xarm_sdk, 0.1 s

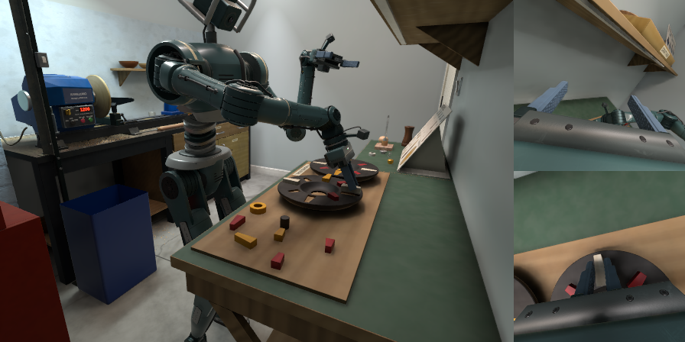R 557 -52 929, 44 0 -90, -1 -100 0, 18. L 444 185 1288, 78 -62 -7, -60 -77 22, 110. Base. Camera 680 -896 1228, -44 84 -31, 88 47 1
right.set_servo_cartesian([557.3, -51.6, 929.2, -179.9, -26.2, -0.4])
right.set_gripper_position(139)
left.set_servo_cartesian([443.6, 185.0, 1288.3, 107.8, -76.8, 34.2])
left.set_gripper_position(850)
base.move(0.0, 0.0, 0.0)

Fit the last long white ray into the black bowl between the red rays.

right.set_servo_cartesian([556.5, -52.1, 922.2, -180.2, -25.7, -0.3])
right.set_gripper_position(0)
base.move(-0.1, -0.1, 0.0)
